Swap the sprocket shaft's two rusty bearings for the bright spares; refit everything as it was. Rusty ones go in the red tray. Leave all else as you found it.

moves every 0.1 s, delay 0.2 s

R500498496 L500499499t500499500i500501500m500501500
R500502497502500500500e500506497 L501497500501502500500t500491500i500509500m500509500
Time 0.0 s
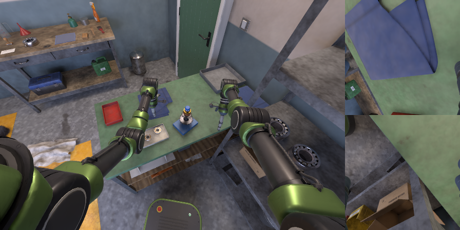C554 R575690379500600500515500599126t500425646i512574647m488574647e567603316 L471690409507588547487548413126t500575645i512426647m488426647e456632311

R500507498505500499500e499520491 L503493502502506500500t500488500i500512500m500512500
R500513499508500499500e497536480 L505489504503511499500t500489500i500511500m500511500
R500517501512500498500 L507484506504515499500t500489500i500511500m500511500
R501518500514500498500 L508480508505519500500t500489500i500511500m500511500
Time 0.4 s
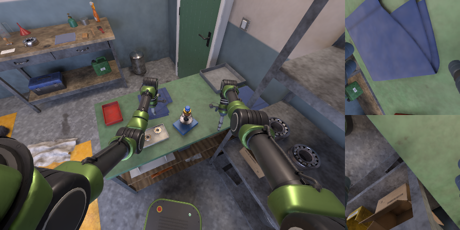C554 R575694380501600505515495599126t500425646i512574647m488574647e567609313 L472688410511587548481550415106t500562646i512439647m488439647e456632311

R501516499516501498500 L510478508506521500500t500489500i500511500m500511500
R502513495516501498500 L511477508506522500500t500489500i500511500m500511500
R503510491517501498500 L510477506506523501500t500489500i500511500m500511500
R504507485517501497500 L509477505506523501500t500489500i500511500m500511500
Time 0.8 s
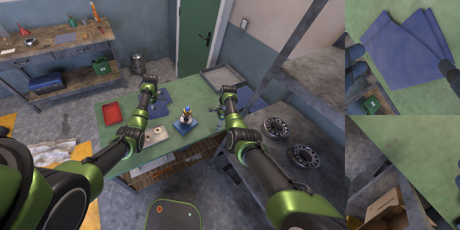C554 R576698381503598520515480597126t500425646i512574647m488574647e565625302 L475682413521584550464554424082t500550646i512451647m488451647e456631312

R504503480517501497500 L509477503506523502500t500489500i500511500m500511500
R505499473517502497500 L508477502506523502500t500489500i500512500m500512500
R507495467517502498500 L508477501506523503500t500495499i500505499m500505499
R508493461516503498500 L507478500505523503500t500481495i500515497m500515497
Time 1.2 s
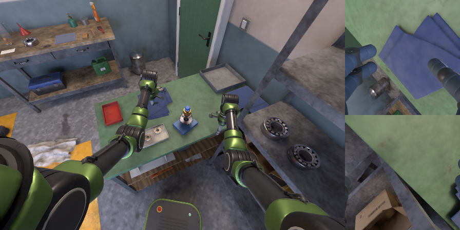C554 R577700375507591540516459590126t500425646i512574647m488574647e564640285 L479674414534581547443558442052t500535646i512466647m488466647e456630313

R510490457515503498500 L507478499505523504500t500495499i500504499m500504499
R511489454513504497500 L506479498504523504500t500483496i500513498m500513498
R512488453512505497500 L505479498504523505500t500506502i500496501m500496501
R513489453510505498500 L503479497504523505500
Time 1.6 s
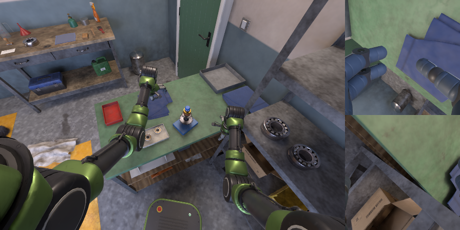C554 R580698363510584553518446582126t500425646i512574647m488574647e562651264 L481668415542580542429558460033t500524643i512474645m488474645e457630314

R514491453508506498500 L502480496504522506500
R515494453506506498500 L501480495504522506500i500497501m500497501
R516497454505507498500 L501480495504522506500
R517500455503507499500 L500480494504522507500
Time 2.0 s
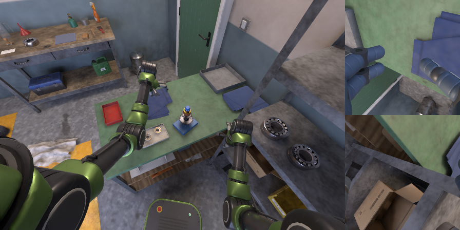C554 R585694349515578561521438575126t500425646i512574647m488574647e559655245 L482662414547581534418555482044t500531645i512470646m488470646e457629315

R518503455502508499500 L498481493503522508500
R518507455500509500500 L497482493503522508500
R518510456499509500500 L496482493503522509500
R518513457498510501500 L495482492503522509500
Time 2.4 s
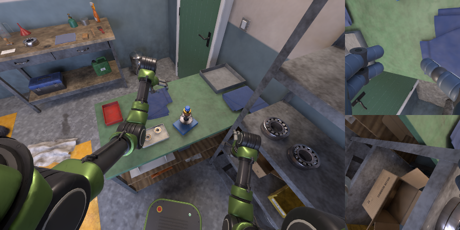C554 R592696332522576561528435571126t500425646i512574647m488574647e555656232 L482655412547585524412547508044t500531645i512469647m488469647e457628316

R518516458497510501500 L494481492502522510500
R518520459496510501500 L493482492502522510500
R517521460496510501500 L492481492502521511500
R516523461496510502500 L490482492502521511500
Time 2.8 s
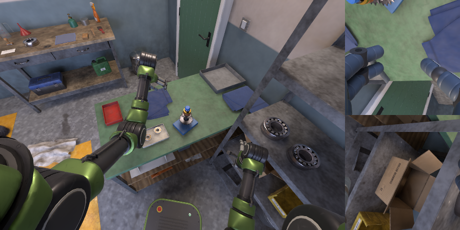C554 R597700320527578556535438570126t500425646i512574647m488574647e551656224 L480650410543589516412538529044t500531645i512469647m488469647e458627317

R515524461495510503500 L489481492502521511500
R514525461495510503500 L488482492501521512500
R512526461494511503500 L487482492501520512500
R511527461494511503500 L487482492501519513500
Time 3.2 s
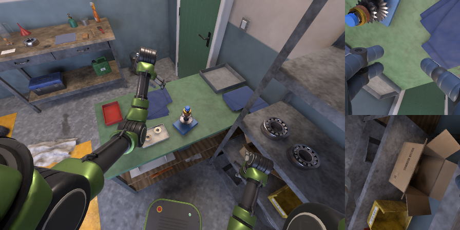C554 R602708308530582549545442568126t500425646i512574647m488574647e547655219 L476644407535593509418526550044t500531645i512469647m488469647e458626317

R509527461494511504500 L486481492501519513500
R508527461494511504500 L485480492501519514500
R507526461495511504500 L484480492500519514500
R505526461495511504500 L483480493500519515500
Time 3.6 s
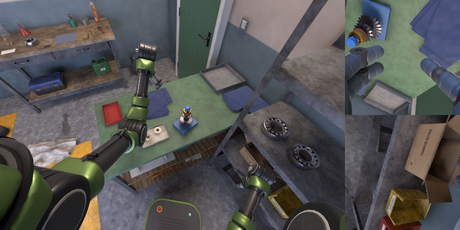C554 R606717295532586540555449566126t500425646i512574647m488574647e543654218 L472638405522597503428514568044t500531645i512469647m488469647e459626318

R503525461495511504500 L483480494500518514500
R501522466495510504500 L484481495500515513500
R500517472496508504500 L486484495500512511500
R500511481 L491489496500508507500
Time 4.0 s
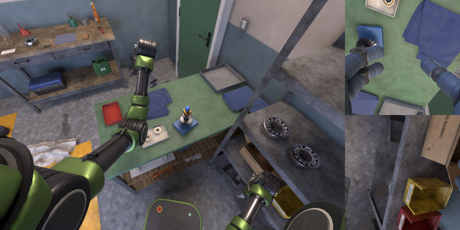C554 R607726283532589531565455561126t500425646i512574647m488574647e539653217 L466632403506600500442503581044t500531645i512469647m488469647e459625319

R500506490499503501500 L495494497
hold
hold
hold
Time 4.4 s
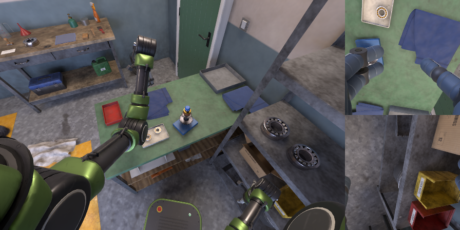C554 R607729278532591528569458558126t500425646i512574647m488574647e538653218 L464630402500600500447500585044t500531645i512469647m488469647e460625319

R500499499
hold
R500499498 L499499498
R500499498
hold
L500499498
R500499499
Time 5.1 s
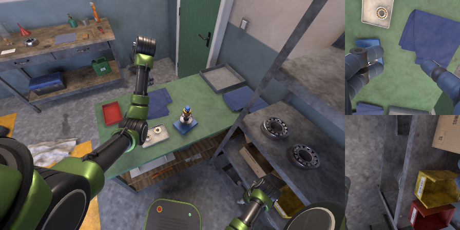C554 R608729278532591528569458558126t500425646i512574647m488574647e538653217 L464629402500600500447500585044t500531645i512469647m488469647e460625319

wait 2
B500501500
B501509497
B502522492
B503536487
B504547484
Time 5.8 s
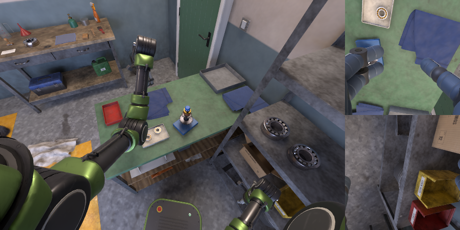C554 R606729278532591528569458558126t500425646i512574647m488574647e534653218 L463629402500600500447500585044t500531645i512469647m488469647e457625320

B505555482
B506559481
B506558481
B505553482
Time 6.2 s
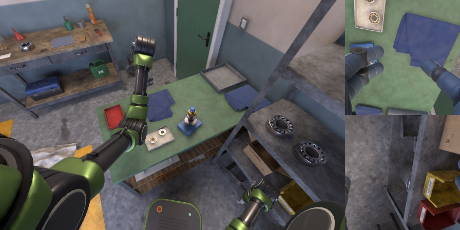C554 R607728278532591528569458559126t500425646i512574647m488574647e534653218 L463630402500600500447500585044t500531645i512469647m488469647e457625320

L504498498500500501500 B504543484
B503531489
B502516494
hold
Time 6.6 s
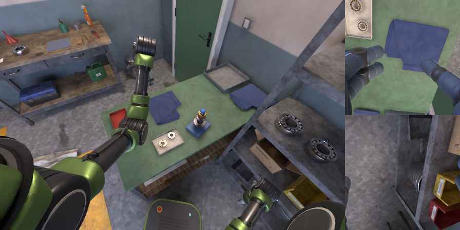C554 R609728277532590528569457558126t500425646i512574647m488574647e538653217 L464630402501600500447500585044t500531645i512469647m488469647e461625319

hold
hold
hold
hold
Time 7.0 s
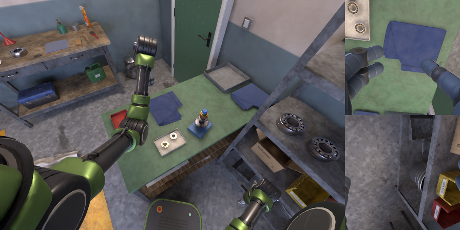C554 R607729278532591528569458558126t500425646i512574647m488574647e537653218 L464629402500600500447500585044t500531645i512469647m488469647e459625319

hold
hold
hold
hold
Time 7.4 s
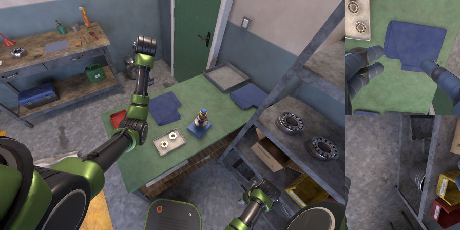C554 R608728278532591528569458558126t500425646i512574647m488574647e538653217 L464629402500600500447500585044t500531645i512469647m488469647e460625318

hold
hold
hold
hold
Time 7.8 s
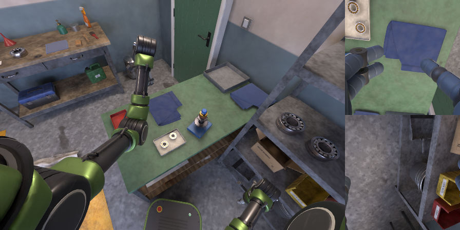C554 R607729278532591528569458558126t500425646i512574647m488574647e537653218 L463629402500600500447500585044t500531645i512469647m488469647e459625319

R499501499 L499501499
R500507499e501507500 L500506499e500506501
R500515499e501516500 L500514498e500515501
R500524499e501524501 L500524498e500524500
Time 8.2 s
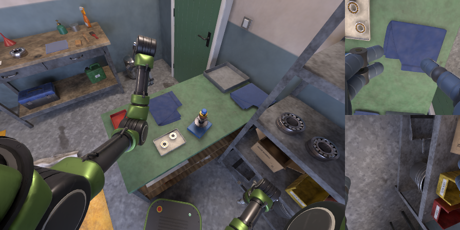C554 R608729278532591528569458558126t500425646i512574647m488574647e538653217 L464630402500600500447500585044t500531645i512469647m488469647e460625319

R500530500e502528501 L500531499e500529499
R500532500e502529501 L500532499e500529499
R500531499e501528501 L499531499e500529499
R500528499e501528500 L499528499e500527500
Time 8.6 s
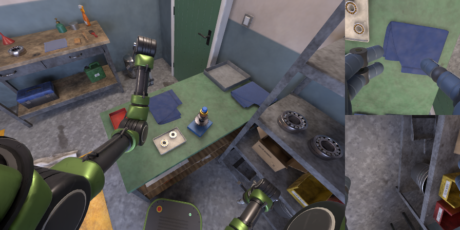C554 R607730278532591528569458558126t500425646i512574647m488574647e538654218 L463630402500600500447500585044t500531645i512469647m488469647e460626318

R500528499e501528500 L499527499e500527500
R499527499e501528500 L500527499e500527501
R499527499e501528500 L500527499e500527501
R499527499e501528500 L500526499e500527501
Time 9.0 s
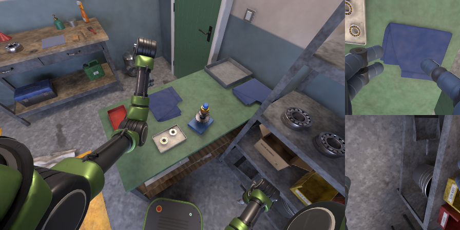C554 R608730278532591528569458558126t500425646i512574647m488574647e538653218 L463631402500600500447500585044t500531645i512469647m488469647e460626318

R500524499e500528500 L500523499e500526502
R500517499e500525500 L500517498e501521503
hold
hold
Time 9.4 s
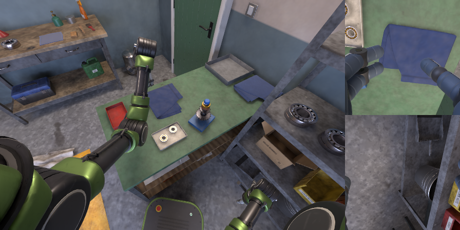C554 R607730278532591528569458558126t500425646i512574647m488574647e538654218 L464631402500600500447500585044t500531645i512469647m488469647e460626318

L499499499
hold
hold
hold
L509501498500502500500
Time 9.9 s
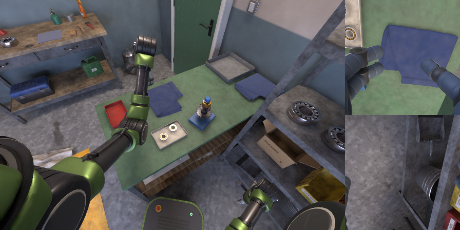C554 R607728278532591528569458558126t500425646i512574647m488574647e537653218 L463629402500600500447500585044t500531645i512469647m488469647e460625319

L521501497500503500500
L538502495500506500500
L551502493500508500500
L561503492500510500500
L566503492500511500500
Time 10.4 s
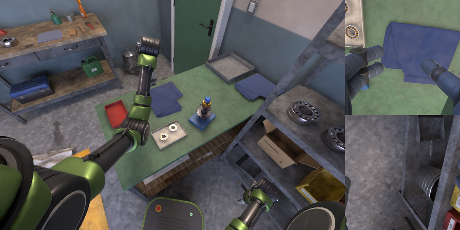C554 R608728278532591528569458558126t500425646i512574647m488574647e538653217 L471630401500600500451500587044t500531645i512469647m488469647e464625318

L568503492500511500500
L568503492500511499500
L568504491500511499500
L568504491500511499500
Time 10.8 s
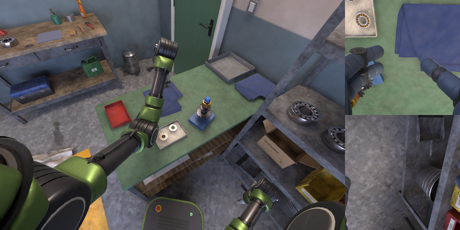C554 R607728278532591528569458558126t500425646i512574647m488574647e537653217 L495631399499600500463500593044t500531645i512469647m488469647e474623316

L568503491500511500500
L568503492501511500500
L568503492501511499500
L567503492500511499500
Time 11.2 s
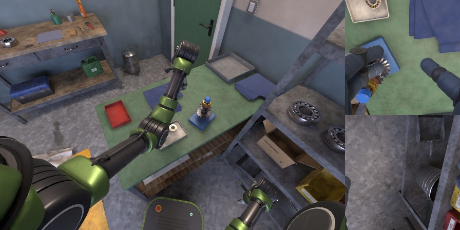C554 R607729278532591528569458558126t500425646i512574647m488574647e537653218 L518632396499600500475500597044t500531645i512469647m488469647e484619314

L565503492500510499500
L561503492500510499500
L549502493500508499500
L536501495501506499500
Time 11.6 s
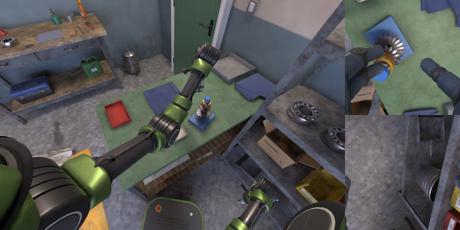C554 R607729278532591528569458558126t500425646i512574647m488574647e537653218 L539634394499600499487500599044t500531645i512469647m488469647e494612313

L521500496
hold
hold
hold
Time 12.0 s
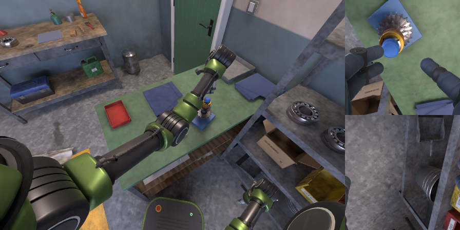C554 R607729278532591528569458558126t500425646i512574647m488574647e537653218 L549634393500600500492500600044t500531645i512469647m488469647e498608313

hold
hold
hold
L497499500
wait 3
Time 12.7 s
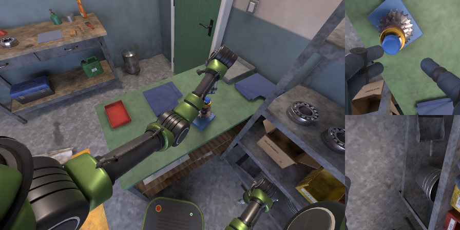C554 R607729278532591528569458558126t500425646i512574647m488574647e537653218 L549634393500600500492500600044t500531645i512469647m488469647e498608313

hold
L500505495
L501513491
L502523486
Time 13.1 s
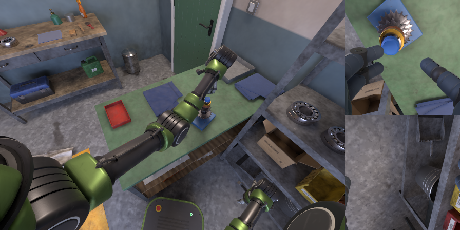C554 R607729278532591528569458558126t500425646i512574647m488574647e537653218 L549634393500600500492500600044t500531645i512469647m488469647e498609313

L502530484
L502532487
L501530491
L500524496
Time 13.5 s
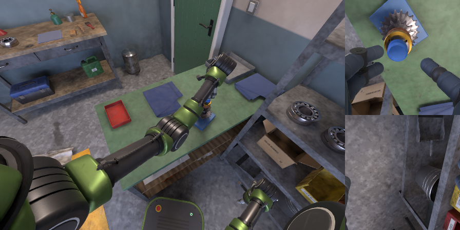C554 R607729278532591528569458558126t500425646i512574647m488574647e537653218 L550643389500600500492500600044t500531645i512469647m488469647e497614309

L499518498
L498510499500501500500
hold
hold
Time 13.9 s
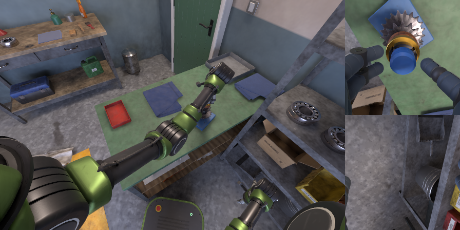C554 R607729278532591528569458558126t500425646i512574647m488574647e537653218 L550650388500600500492500600044t500531645i512469647m488469647e497617307

hold
L499499499t500496500i500504500m500504500
Lt500488500i500512500m500512500
Li500512500m500512500
Lt500488500i500513500m500513500
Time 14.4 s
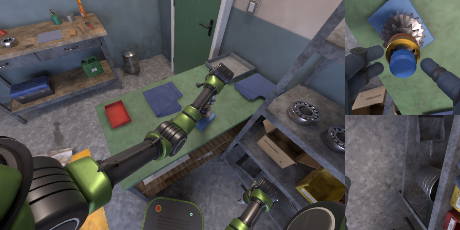C554 R607729278532591528569458558126t500425646i512574647m488574647e537653218 L550651388500600500493500600040t500529645i512471647m488471647e496617307

Lt500494497i500503498m500503498
Lt500481491i500511495m500513494
Lt500469483i500520490m500522489
Lt500468482i500522490m500524489
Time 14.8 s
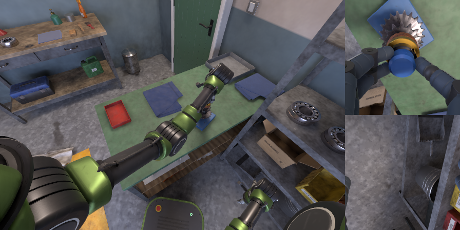C554 R607729278532591528569458558126t500425646i512574647m488574647e537653217 L550651388500600500493500600024t500522646i512481646m488480647e496617307

Lt500468483i500524489m500527488
L499497497
L499494497
L499492497
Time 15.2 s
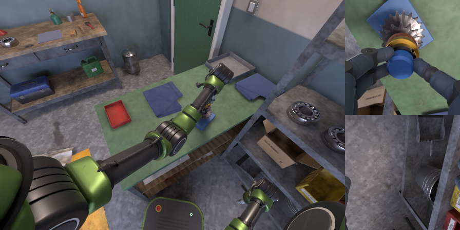C554 R607729278532591528569458558126t500425646i512574647m488574647e537653217 L550651388500600500493500600021t500519643i512482645m488480646e496617307

L499491498
L499490498
L499491499
L499491500
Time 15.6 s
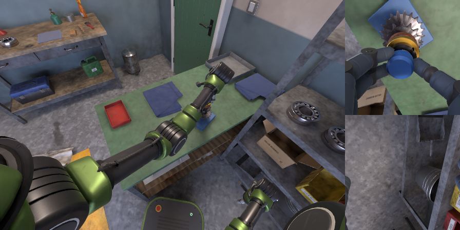C554 R607729278532591528569458558126t500425646i512574647m488574647e537653218 L550648388500600500493500600021t500519643i512482645m488480646e497617308

L499492500
hold
hold
hold
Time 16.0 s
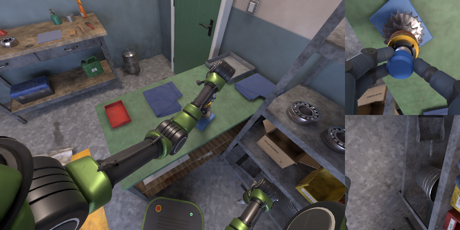C554 R607729278532591528569458558126t500425646i512574647m488574647e537653217 L550646388500600500493500600021t500519643i512482645m488480646e497616308

hold
hold
L494491500500499500500
L487485501
L472485504500498500500t500470485i500525489m500528487
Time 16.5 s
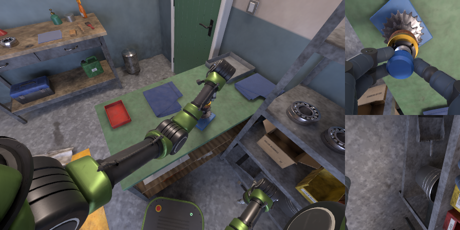C554 R607729278532591528569458558126t500425646i512574647m488574647e537653218 L550646388500600500493500600021t500519643i512482645m488480646e497616308

L456492507500497500500
L444502510500495500500
L438511512500495500500
L439522511500495500500
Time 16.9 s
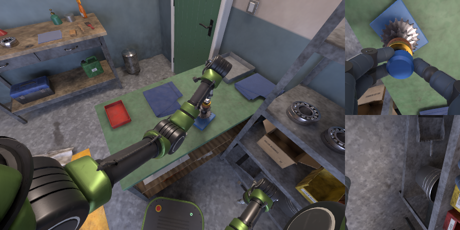C554 R607729278532591528569458558126t500425646i512574647m488574647e537653218 L541642390500600500490500600021t500519643i512482645m488480646e492619309

L443531510500496500500
L453543508500496500500
L463551506
L476559504500498501500
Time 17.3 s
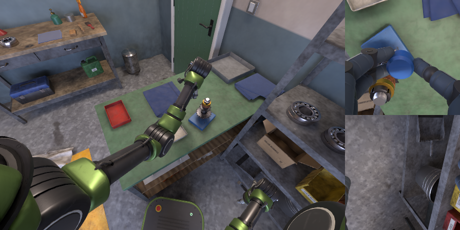C554 R607729278532591528569458558126t500425646i512574647m488574647e537653218 L520651394500600500484500599021t500519643i512482645m488480646e481627308

L486563502
L494566500500499500500
L497566499
L498565498
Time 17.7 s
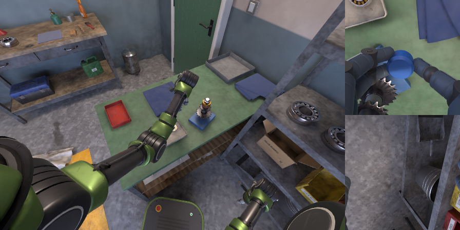C554 R607729278532591528569458558126t500425646i512574647m488574647e537653218 L514669396500600500482500598021t500519643i512482645m488480646e477633304

L499561499
L499552499
L499540499
L499527499
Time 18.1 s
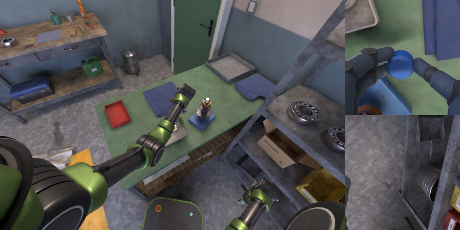C554 R607729278532591528569458558126t500425646i512574647m488574647e537653218 L514692396500600499482501598021t500519643i512482645m488480646e476634303

L500517498
L499509499
hold
L499500499
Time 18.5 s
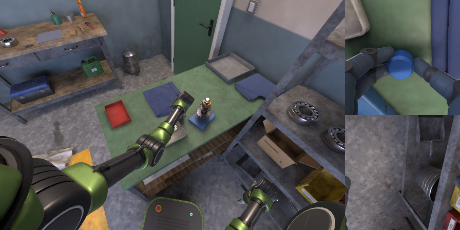C554 R607729278532591528569458558126t500425646i512574647m488574647e537653218 L514699395500600500482500598021t500519643i512482645m488480646e476634303

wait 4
L500499499t500471486m500529486
hold
hold
L500500499
L500501499
L499502499
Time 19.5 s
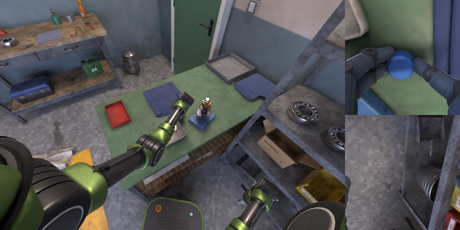C554 R607729278532591528569458558126t500425646i512574647m488574647e537653218 L514700395500600500482500598021t500519643i512482645m488480646e476634303

hold
hold
Lt500477490i500519492m500522490
L499500500t500492498i500507498m500508498
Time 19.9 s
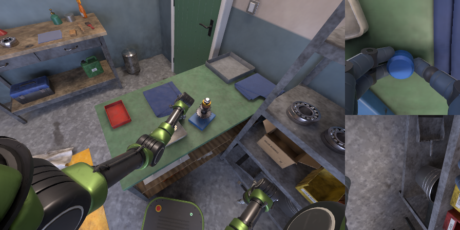C554 R607729278532591528569458558126t500425646i512574647m488574647e537653218 L514700396500600500482500598021t500519643i512482645m488480646e476634303

L499499500t500501500i500499500m500499500
L499499499t500502499i500498500m500498500
L499499499t500502499i500497500m500497500
L499497499t500503500i500496500m500496500
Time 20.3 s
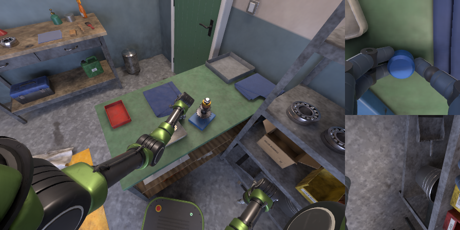C554 R607729278532591528569458558126t500425646i512574647m488574647e537653218 L514700396500600500482500598025t500522644i512481646m488479646e476634303

L499488499t500513502i500485501m500487501
L500477499m500488501
L500460499
L500447499i500496500m500497500
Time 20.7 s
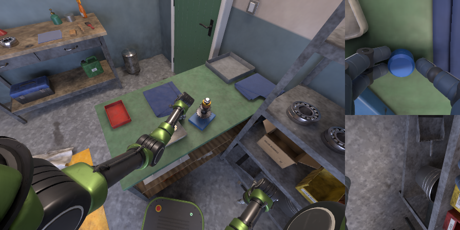C554 R607729278532591528569458558126t500425646i512574647m488574647e537653218 L514697395500600500482500598046t500532645i512469646m488469646e476634303

L499437499
L499432499
L500430499
L503430498
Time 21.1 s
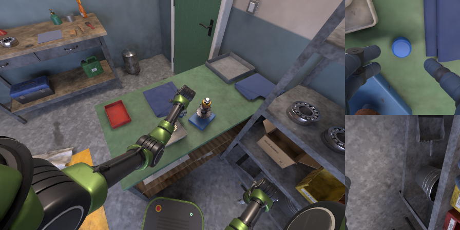C554 R607729278532591528569458558126t500425646i512574647m488574647e537653218 L514679395500600500482500598053t500536645i512466646m488466647e476634303

L511432496499502500500
L521435495500504500500
L534443492500506500500
L545452489500508500500
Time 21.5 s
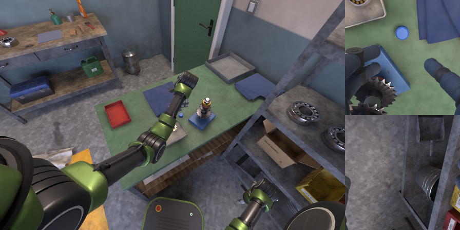C554 R607729278532591528569458558126t500425646i512574647m488574647e537653218 L517657395500600500484500599053t500536645i512465646m488466647e479630307

L555463487500509500500
L561473486500510500500
L562482486500511500500
L558490487500510500500
